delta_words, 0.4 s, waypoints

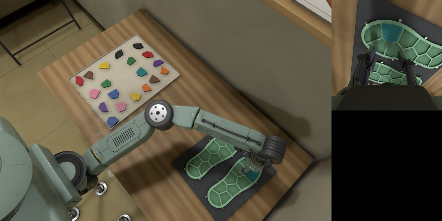R 320 899 162, 1 100 0, -53 1 -85, 57. Base. Camera 962, 0 91 40, 100 0 0

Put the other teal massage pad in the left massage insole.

R left 105 up 1 away 111 cw 5 close 2 B500500500
